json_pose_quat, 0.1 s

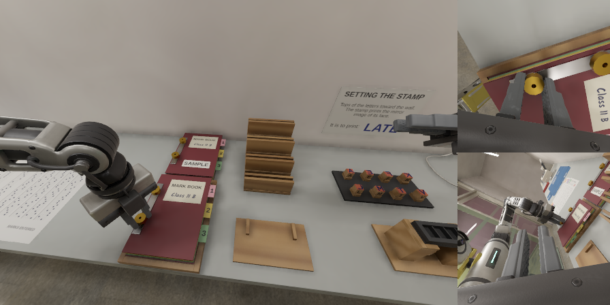R 390 -277 273, 3 100 0, 64 -2 -77, 13. L 303 221 56, 0 0 -100, 83 -56 0, 22. Base. Head 4 42. Camera 123 5 430, 74 5 -67, 7 -100 0
{"right": {"position": [0.390, -0.277, 0.273], "rotation": [0.660, -0.669, -0.230, -0.252], "gripper": 0.013}, "left": {"position": [0.303, 0.221, 0.056], "rotation": [0.001, -0.883, -0.469, 0.000], "gripper": 0.022}, "base": [0.000, 0.000, 0.000], "head": [0.070, 0.732]}

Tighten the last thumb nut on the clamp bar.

{"left": {"position": [0.303, 0.222, 0.056], "rotation": [0.001, -0.974, -0.229, 0.000], "gripper": 0.000}, "head": [0.069, 0.731]}
